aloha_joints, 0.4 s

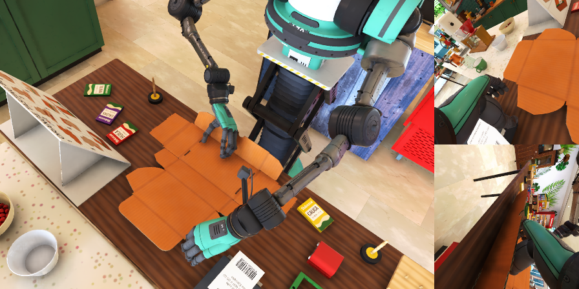R joints 24 50 -61 123 22 -37 -30, 396 -45 906, 66 -1 -75, 2 100 0, 71, tips 15 3 124, 17 88 124, 4 91 125, -13 91 121, -28 93 108. L joints 62 14 -32 42 54 -65 -35, 673 154 973, -1 -1 -100, -76 65 1, 62, tips 15 -9 125, 21 -85 126, 4 -85 126, -13 -86 122, -28 -88 109. Torso joints 359. Base. Camera 913 310 1750, -50 -34 -80, -63 78 6
[1.079, 0.236, -0.552, 0.732, 0.951, -1.129, -0.604, 0.64, 0.015, -0.009, 0.125, 0.021, -0.085, 0.126, 0.004, -0.085, 0.126, -0.013, -0.086, 0.122, -0.028, -0.088, 0.109, 0.425, 0.875, -1.068, 2.151, 0.391, -0.652, -0.521, 0.74, 0.015, 0.003, 0.124, 0.017, 0.088, 0.124, 0.004, 0.091, 0.125, -0.013, 0.091, 0.121, -0.028, 0.093, 0.108, 0.359, 0.000, 0.000, 0.000]

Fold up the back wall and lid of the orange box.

[1.090, 0.223, -0.554, 0.696, 0.945, -1.108, -0.624, 0.64, 0.015, -0.008, 0.125, 0.021, -0.085, 0.126, 0.004, -0.085, 0.126, -0.013, -0.085, 0.122, -0.028, -0.088, 0.109, 0.435, 0.857, -1.083, 2.124, 0.395, -0.680, -0.532, 0.77, 0.015, 0.003, 0.124, 0.026, 0.093, 0.126, 0.004, 0.090, 0.126, -0.012, 0.091, 0.121, -0.028, 0.093, 0.108, 0.358, 0.000, 0.000, 0.000]
